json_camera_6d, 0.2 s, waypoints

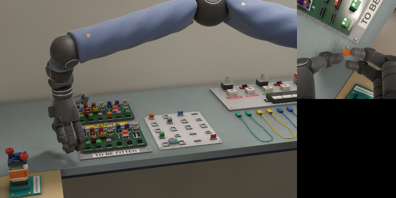R -248 152 1541, 3 91 42, 60 31 -74, 7, tips 0 -17 159, 15 17 161, -15 8 159. Base. Camera 774, -1 -92 -39
{"arm": {"position": [-0.248, 0.152, 1.541], "rotation": [0.799, -0.274, 0.536, 0.601, 0.314, -0.735], "gripper": 0.007, "thumb": [0.000, -0.017, 0.159], "index": [0.015, 0.017, 0.161], "middle": [-0.015, 0.008, 0.159]}, "base": [0.000, 0.000, 0.000]}

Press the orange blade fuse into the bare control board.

{"arm": {"position": [-0.244, 0.125, 1.565], "rotation": [0.881, -0.235, 0.411, 0.471, 0.352, -0.809], "gripper": 0.000, "thumb": [0.000, -0.013, 0.157], "index": [0.015, 0.012, 0.158], "middle": [-0.015, 0.008, 0.159]}, "base": [0.000, 0.000, 0.001]}
